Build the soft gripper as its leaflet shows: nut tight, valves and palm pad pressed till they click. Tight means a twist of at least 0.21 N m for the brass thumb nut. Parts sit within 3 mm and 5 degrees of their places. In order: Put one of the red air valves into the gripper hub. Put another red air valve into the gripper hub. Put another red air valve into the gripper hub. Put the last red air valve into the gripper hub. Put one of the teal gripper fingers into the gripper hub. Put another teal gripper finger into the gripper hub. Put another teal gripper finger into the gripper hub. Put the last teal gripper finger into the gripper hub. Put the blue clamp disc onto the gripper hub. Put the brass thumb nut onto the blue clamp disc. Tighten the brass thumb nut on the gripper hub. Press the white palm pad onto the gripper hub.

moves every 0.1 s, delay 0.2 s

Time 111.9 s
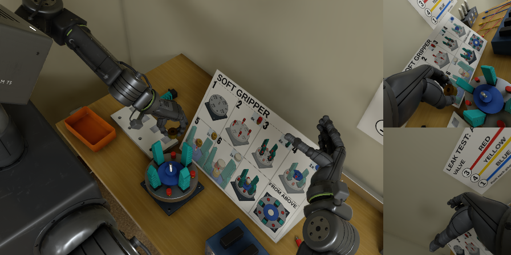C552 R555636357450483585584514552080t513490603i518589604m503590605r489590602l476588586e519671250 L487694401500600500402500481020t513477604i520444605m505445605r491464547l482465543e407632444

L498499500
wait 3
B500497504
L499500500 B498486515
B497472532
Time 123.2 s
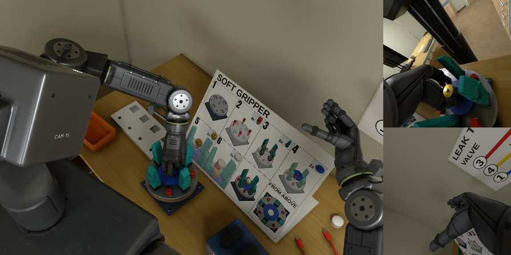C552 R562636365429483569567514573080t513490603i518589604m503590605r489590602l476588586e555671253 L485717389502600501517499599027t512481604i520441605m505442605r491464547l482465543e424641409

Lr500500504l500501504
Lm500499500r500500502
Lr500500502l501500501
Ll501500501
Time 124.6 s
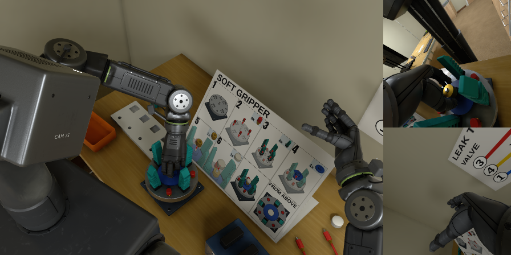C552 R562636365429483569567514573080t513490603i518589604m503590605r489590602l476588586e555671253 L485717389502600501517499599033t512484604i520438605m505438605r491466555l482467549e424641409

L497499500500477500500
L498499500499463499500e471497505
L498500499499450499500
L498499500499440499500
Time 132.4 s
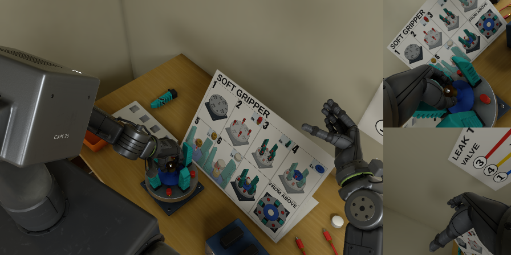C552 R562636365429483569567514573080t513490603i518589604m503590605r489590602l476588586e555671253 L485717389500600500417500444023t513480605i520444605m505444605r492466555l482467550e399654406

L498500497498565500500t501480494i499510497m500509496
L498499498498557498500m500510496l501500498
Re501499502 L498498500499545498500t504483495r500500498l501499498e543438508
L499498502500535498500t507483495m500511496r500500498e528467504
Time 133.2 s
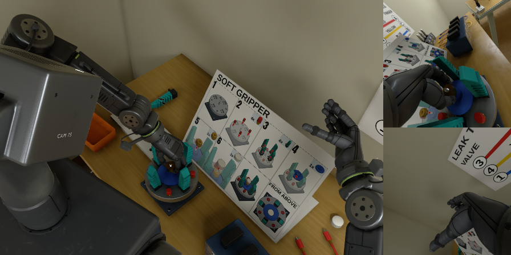C552 R563636365429482569567515573080t513490603i518589604m503590605r489590602l476588586e555671253 L485717389499600500409499542020t513477604i521444605m505445605r492466551l483466546e407628412

L498499499498567499500e530530495
L498498498498570499500e545519494
L498499499498571499500t500484495i498512497r500499499l500499499e555508492
L498499499498561500500e554499492
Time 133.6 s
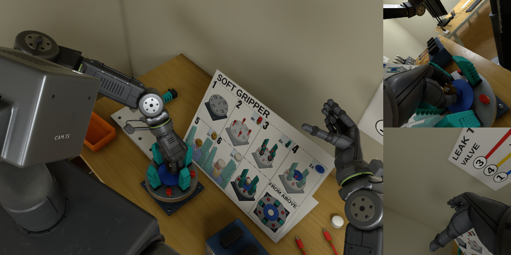C552 R562636365429483569567515573080t513490603i518589604m503590605r489590602l476588586e555671253 L485718389499600501445498584019t515476604i521443605m505445605r492466549l482467544e409639411

L498498499499541500500
hold
Lr499499499l500499499
hold
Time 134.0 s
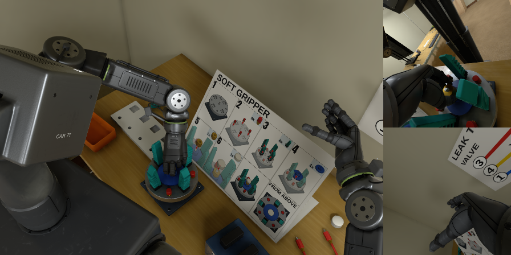C552 R562636365429483569567515573080t513490603i518589604m503590605r489590602l476588586e555671253 L485717389500600499510501600020t514477604i521444605m505445605r492465548l482466543e425640409

hold
hold
L498499500500497500500t500490497i499506498m500505498
L498499500500493500500t500499500i500501500m500501500
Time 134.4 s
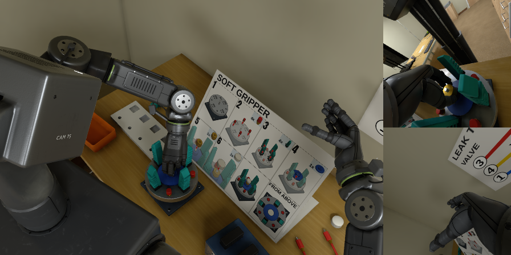C552 R562636365429483569567515573080t513490603i518589604m503590605r489590602l476588586e555671253 L485717389500600500516500599020t514477604i521444605m505445605r491464547l482465542e426640409

L498499500500485500500t500501500i500499500m500499500
L498499500500477500500t500501500i500499500m500498500
L498499500501463500500t500502500i500498500m500498500e471495506
L498499500501450500500t501502500i500497500m500498500
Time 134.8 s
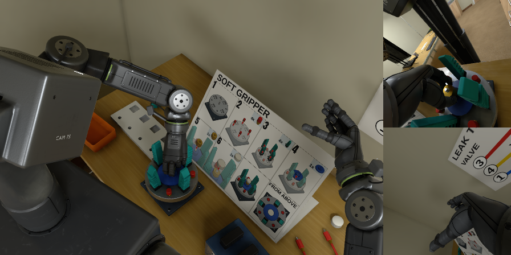C552 R562636365429483569567514573080t513490603i518589604m503590605r489590602l476588586e555671253 L485717388499600500507500600023t513479604i521443606m505444606r491464547l482465542e425640409

L498499500501440500500t500505500i500495500m500495500r500500501l500502502e457488506
L498499499500436499500t500504500i499496500r500502505l500502504e460482505
L499498499499439498500t499502500i499498500r500500504l500501503
L499499499500445498500r500501503l501501505e483475502
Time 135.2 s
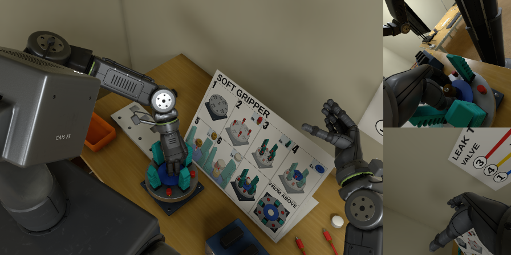C552 R562635365429483569567514573080t513490603i518589604m503590605r489590602l476588586e555671253 L485718389498600501457498590030t513482604i521439606m505440606r491465548l482466543e415638411

L500499499500451498500r500500502
L499498498499459499500e509465500
L499498496498467498500r500500502
L499497495498471499500l500500501
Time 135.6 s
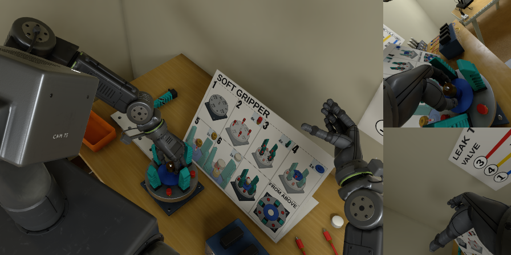C552 R562635365429483569567514573080t513490603i518589604m503590605r489590602l476588586e555671253 L485718389498600502413498549033t513483604i520438606m505438606r491466552l482467549e408630412

L499498497499473499500r500500502
L498499500500470499500
L498499502501459499500e471549491
L499500502501447499500r500500501
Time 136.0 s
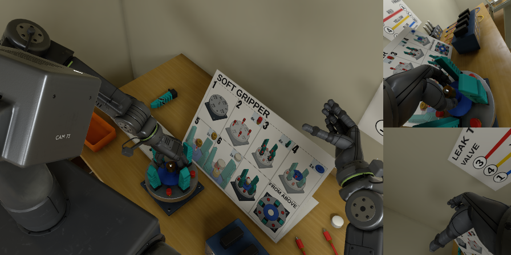C552 R562636365429483569567514573080t513490603i518589604m503590605r489590602l476588586e555671253 L485717388499600499402499520033t513483604i520438606m505438606r491466554l482467550e404631412

L500499502502438499500
L501498502502438499500e510540491
L500497501502454498500
L500498500
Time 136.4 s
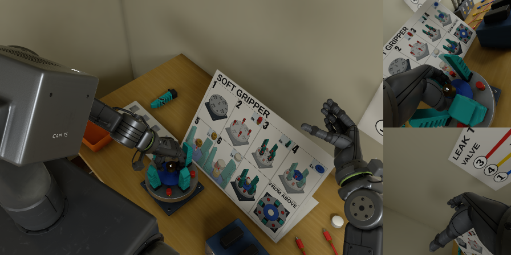C552 R562635365429483569567514573080t513490603i518589604m503590605r489590602l476588586e555671253 L485718388498600499406498466033t513483604i520438606m505438606r491466555l482467550e397646409

L499499499501489499500
L499500499
hold
hold
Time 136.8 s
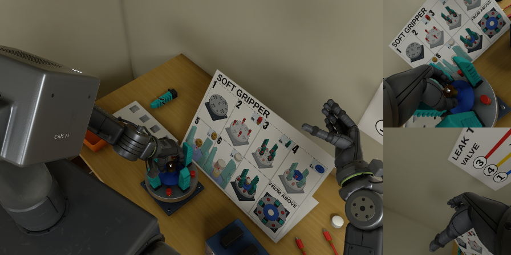C552 R562636365429483569567515573080t513490603i518589604m503590605r489590602l476588586e555671253 L485717389500600500421500439033t513483604i520438606m505438606r491466555l482467550e400653407

L499500499500501500500t500497500i500504500m500504500
L499500499500503500500t500491500i500506500m500506500
L499500499500507500500t500495500i500506500
L498499499500514500500t500496500i500506500m500506500e495489503
L498500499500530500500t500497499i500502499m500502499
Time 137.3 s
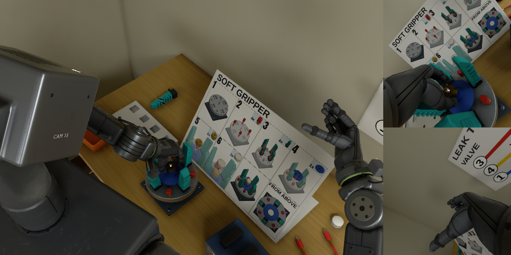C552 R562636365429483569567514573080t513490603i518589604m503590605r489590602l476588586e555671253 L485717389500600500421500439027t513480604i520441606m505441606r491466555l482467550e400653407

L498500499499548501500t501489497i499506498m500505498r500500499l500499499
L498500498499561501500t501482494i499509497m500508496r500500497l501500498e500453511
L498499498499565500500t501480494i499510497m500510496e523434513
L499498500499552498500i499510497m500511495l501500498
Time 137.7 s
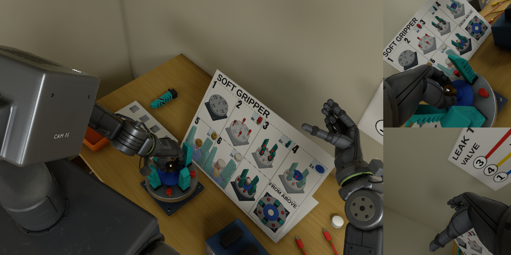C552 R562636365429483569567515573080t513490603i518589604m503590605r489590602l476588586e555671253 L485718388499600500407499462021t513477604i520444605m505443605r491466555l482467550e398648408

L500497501499536498500t502483495m500512496r500500498l501500498
L500497502500522498500i498507498r500500498
L499498500500517500500t502482494r500500498l500500498e540459497
L500498500500515500500e529475497
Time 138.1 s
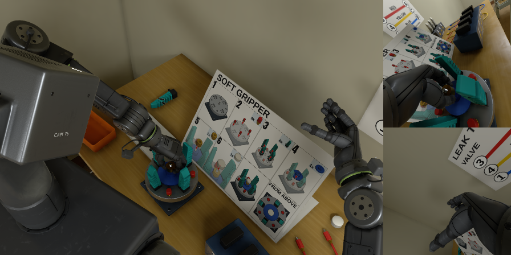C552 R562636366429483569567515573080t513490603i518589604m503590605r489590602l476588586e555671253 L485718388499600499402499522018t513476604i520446605m504443605r492466552l483467547e405630412

L500499500500514500500t500485495i499507498m501509496r500500498l500500498e503505500
L500498501501514499500t499488497i499505499m501508497r500500498
L499498500500514499500t497486495i499506498r500499498l500499498
L499498500500515499500t497483495i499507498m500508497
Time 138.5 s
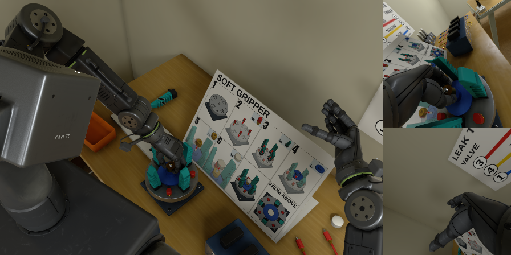C552 R562635365429483569567514573080t513490603i518589604m503590605r489590602l476588586e555671253 L485718388499600500408499539019t515476604i520446605m504444605r492466550l482467545e414621411

L499499500500526500500t497481493i499509497m500510495r500499499
L499499500500542500500t497482494r500499499l500499500
L499499500499557500500m500510496e514535497
L499498500498566500500l500499500
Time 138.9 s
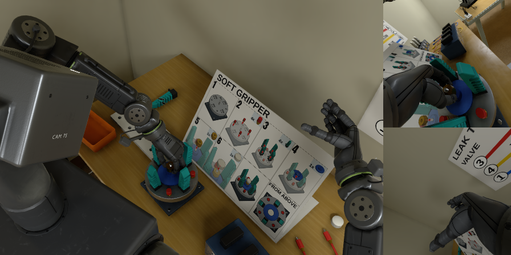C552 R562635365429483569567514573080t513490603i518589604m503590605r489590602l476588586e555671253 L485718388499600501416499554019t515476604i520445605m505444605r492465548l482466543e408630412

L500498500498569499500
L500498499498570500500e553511491
L500498499498557500500e548502491
L500498499499537500500
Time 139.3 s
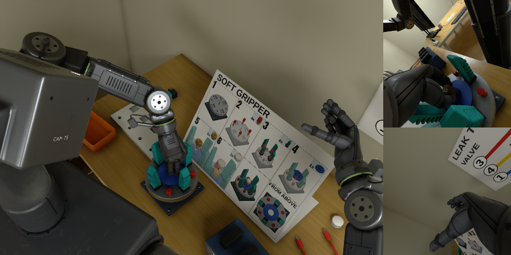C552 R562635365429483569567515573080t513490603i518589604m503590605r489590602l476588586e556671253 L485718389499600501465499594019t514476604i520446605m505444605r492464548l482465543e414639411

hold
hold
hold
hold
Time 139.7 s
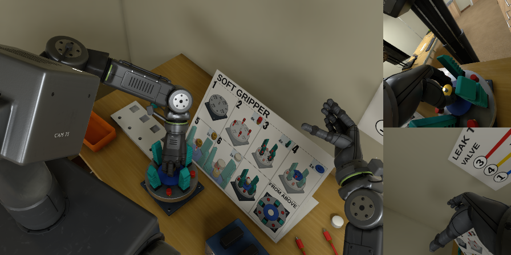C552 R562636366429483569567515573080t513490603i518589604m503590605r489590602l476588586e555671253 L485718389500600499514500599019t514476604i520446605m505444605r492464548l482465543e426640409

L500499499500500500500
hold
hold
hold
hold
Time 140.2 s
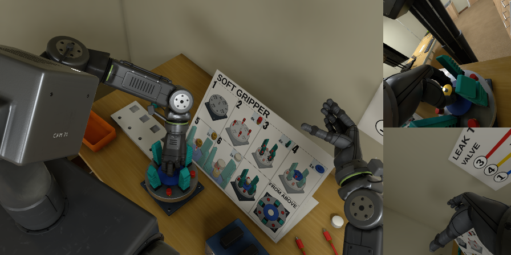C552 R562635365429483569567514573080t513490603i518589604m503590605r489590602l476588586e555671253 L485718389501600500515500599019t514476604i520446605m506444605r492464548l482465543e426640409

L500499498500498501500t498490497i499504499m500506498
L500498498500494501500t500499500i500501500m500501500
L500498498500487501500t500501500i500499500m500499500
L499498498501478501500t500501500i500498500m500498500
L499499499501463501500t499501500i500498500m500498500e472495506
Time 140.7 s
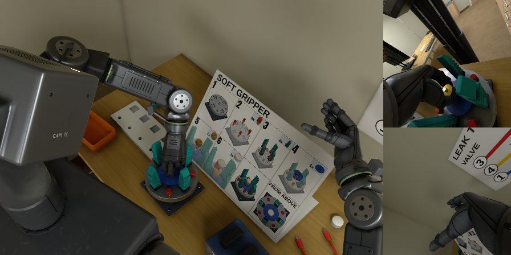C552 R562635365429483569567514573080t513490603i518589604m503590605r489590602l476588586e555671253 L485718389500600499512500599021t515477604i521445605m506443606r492464548l482465543e426640409

L498499499500449500500t499502500i500498500m500497500
L497499500500440500500t499504500i499495500m500496500r500501502l500501502e457489506
L497499499500436499500t499505500r500501504l500501503
L497499499500440499500t499503500r500501503l501502503
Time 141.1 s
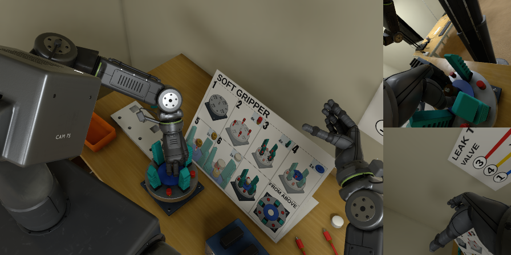C552 R562636365429483569567515573080t513490603i518589604m503590605r489590602l476588586e555671253 L485718389499600501472499596026t514480605i521442605m506440606r492464548l482465543e419639410

L498499499500445499500r500502503l501501504
L499499499500451499500r500502503e505460501
L499498498499460499500l500500503e511465500
L499498495498467498500
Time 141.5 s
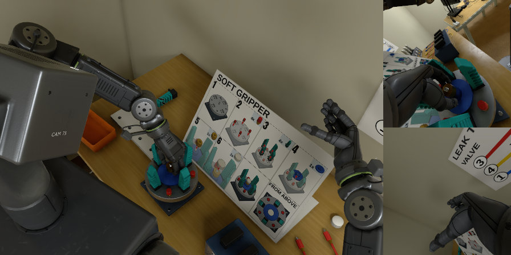C552 R562635365429483569567514573080t513490603i518589604m503590605r489590602l476588586e555671253 L485718389498600502420498560033t513484605i520438605m506438606r492467552l482467547e408633412

L499497495498471498500r500499501
L499498497499472499500
L498499501500468499500r500499501
L499500502501458499500
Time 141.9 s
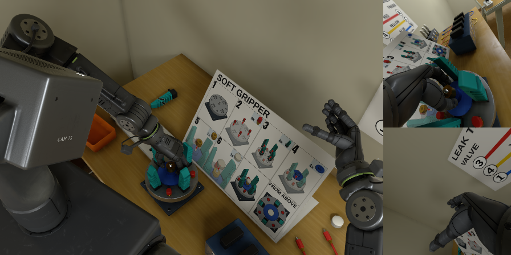C552 R563636365429483569567515573080t513490603i518589604m503590605r489590602l476588586e556671253 L485718388499600500404499527033t513484605i520438605m506438606r492467554l482467550e407628412

L499500502501446499500r500500501e481551488
L500499502501438499500
L500497502502439498500e511536491
L500498501502456498500
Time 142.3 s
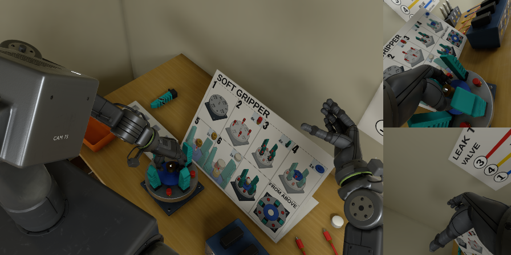C552 R562635365429483569567514573080t513490603i518589604m503590605r489590602l476588586e556671253 L484718388498600499402498482033t513484605i520438605m506438606r492467555l482467550e397643410

hold
hold
hold
hold
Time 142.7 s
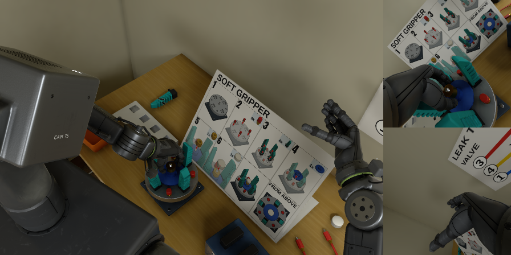C552 R562636365429483569567514573080t513490603i518589604m503590605r489590602l476588586e555671253 L485717389500600500420500440033t513484605i520438605m506438606r492467555l482467550e400652407

hold
L499500499500501500500t500496500i500504500m500505500
L499500499499503500500t500490500i500505500m500506500
L499500499499507500500t500495500i500505500m500506500
L499499499500514500500t500495500i500505500m500506500
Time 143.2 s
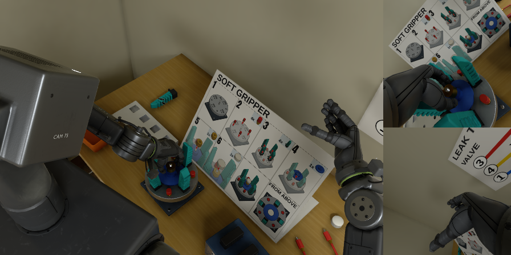C552 R562635365429483569567514573080t513490603i518589604m503590605r489590602l476588586e555671253 L485717388500600500420500439032t513483605i520439605m506439606r492467555l482467550e400652407

L499500499500530500500t500501500i500505500m500501500
L498500499500547500500t500495499i500502500m500503499e492466508
L498501498499561500500t500487496i499504498m499507497r500499498l500500499
L498499498499564500500t501480493i499508497m499511495r500500497l500500498
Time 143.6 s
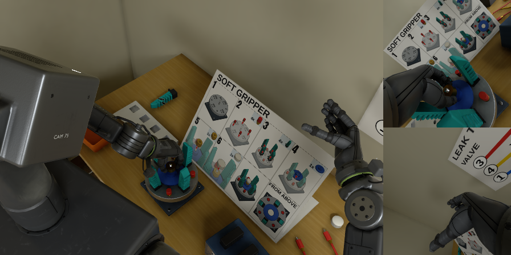C552 R562636365429483569567514573080t513490603i518589604m503590605r489590602l476588586e555671253 L485717388499600500413499451022t513479605i520444606m506444606r492467555l482467550e399650408

L499498500499551499500t502480493i499509497m500512495l501500498
L499497502499534498500m500513495r500500498l501500498
L500497501500521498500r500500498l501500498
L498498500500516500500r500500498e538461498
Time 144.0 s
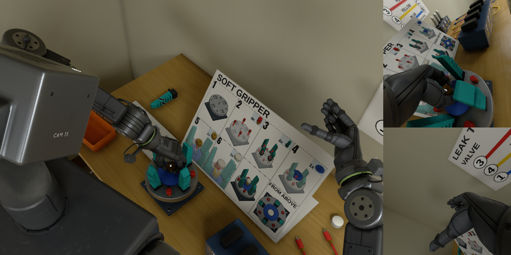C552 R562636366429483569567515573080t513490603i518589604m503590605r489590602l476588586e555671253 L485718388498600500401498514019t512476604i520446605m505443605r492466553l482467548e402634411

Re501499502 L499498500500514500500m500511496r500500498l500500498e537464496
L500498500500512500500e524480497
L500498500501512499500t500482494r500500498l500500498
L500498500501512500500
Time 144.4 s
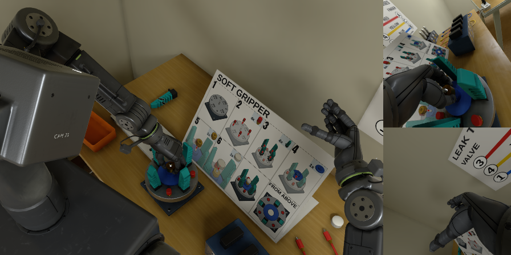C552 R562636365429483569567515573080t513490603i518589604m503590605r489590602l476588586e555671253 L485718388499600499406500535019t514476604i520446605m504444605r492467551l483467546e412622411

L499498500500513500500
L499498500500513500500r499499499l500499499
L499498500500518500500
L499498500500533500500
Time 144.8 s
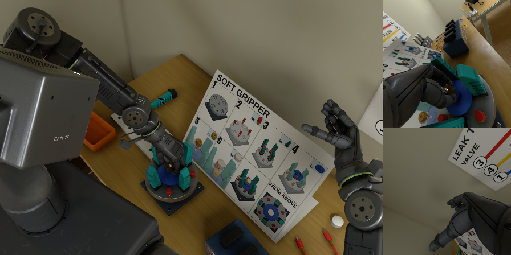C552 R562635365429483569567514573080t513490603i518589604m503590605r489590602l476588586e556671253 L485718388499600500412499547019t515476604i520446605m505444605r492467549l482467544e411624412

L499498500499550500500t497481494r500499499l500499499
L499498500499562499500e523533496
L499498500498568499500
L500498500498570499500e551512492
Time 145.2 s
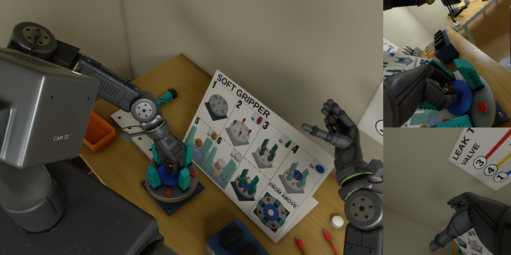C552 R562635365429483569567514573080t513490603i518589604m503590605r489590602l476588586e556671253 L485718388498600501429498571019t515476604i521445605m505444605r491466548l482466543e408634412

L500498499498564500500
L500498499499545500500
hold
hold
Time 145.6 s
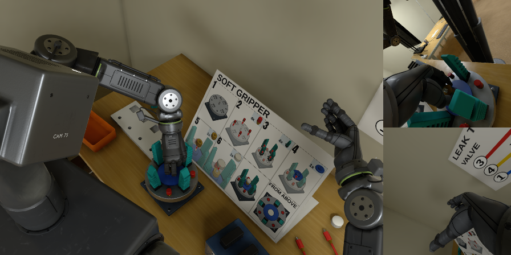C552 R562635366429483569567515573080t513490603i518589604m503590605r489590602l476588586e555670253 L485718389500600500494500600019t514476604i521446605m505444606r492465547l482465543e421640410

hold
Lt497481493r500499500
L500498498500501501500
hold
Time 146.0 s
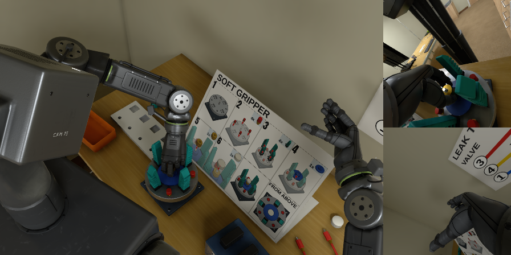C552 R562635365429483569567514573080t513490603i518589604m503590605r489590602l476588586e555670253 L485718389500600500515500599019t514476604i521446605m505444606r492465547l482465543e426640409

hold
hold
L499499499
hold
hold
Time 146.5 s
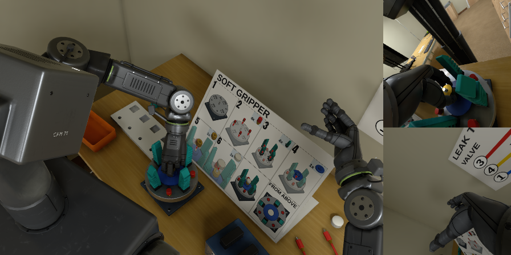C552 R562635366429483569567514573080t513490603i518589604m503590605r489590602l476588586e555670253 L485718389500600500516500599019t514476604i521446605m505444606r492464547l482465543e426640409

hold
L500498498500497500500t497486495i498506498m500509496
L500498498500493500500t499495499i499502500m500503499
L500498498500486500500t500501500i500499500m500499500
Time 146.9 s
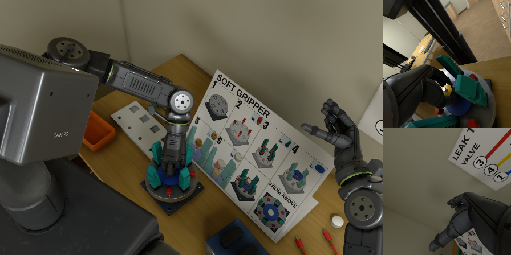C552 R562635365429483569567514573080t513490603i518589604m503590605r489590602l476588586e555670253 L485718389500600500516500599019t514476604i521446605m505444606r492464547l482465543e426641409

L500498498500477500500t500501500m500499500
L499499498500463500500t500501500i500498500m500498500e472495506
L498499499500449500500t500501500i500498500m500497500
L497499500500440500500t499504500i500494500m500495500r500500501l500500501
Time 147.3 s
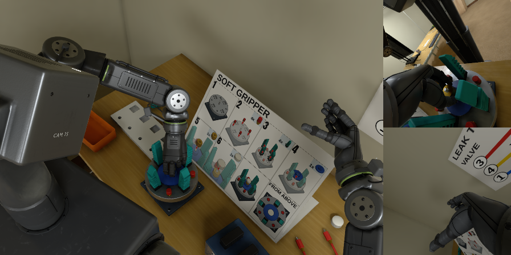C552 R562636365429483569567514573080t513490603i518589604m503590605r489590602l476588586e555670253 L485718388500600500500500600023t514479605i520444605m505443606r492464547l482465543e423641409

L497499500500436500500t499505500r500501504l501502502e459484505
L497498499499439500500t499504500r500501503l500501503
L499499499500444499500t499501500r500501505e491464503
L500499499500451499500r500501504l500501505e514448501
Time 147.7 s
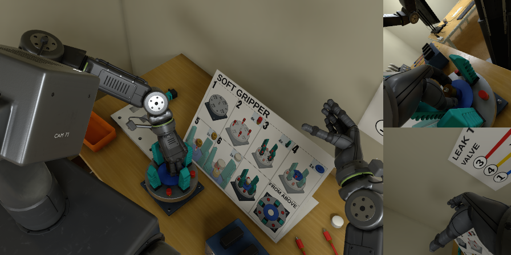C552 R562635365429483569567514573080t513490603i518589604m503590605r489590602l476588586e555671253 L485718389499600501441499581033t513483605i520438605m505438606r492465550l482466544e411637411

L500498497499462499500r500501504e524451499
L499497495498473499500r500500502
L498497495498479499500r500500501
L497498498499480499500r500500501
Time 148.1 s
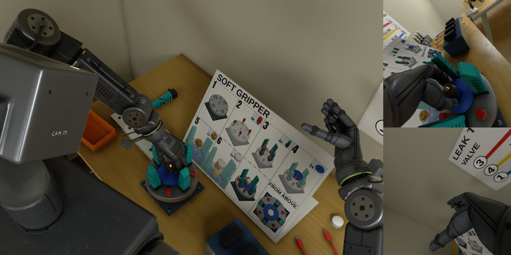C552 R562635365429483569567514573080t513490603i518589604m503590605r489590602l476588586e555670253 L485718389499600501409498541033t512484605i520438605m505438606r492466554l482468549e412624412

L497499501500480499500
L498499503501480499500
L499500501501477500500
L500500500501465500500
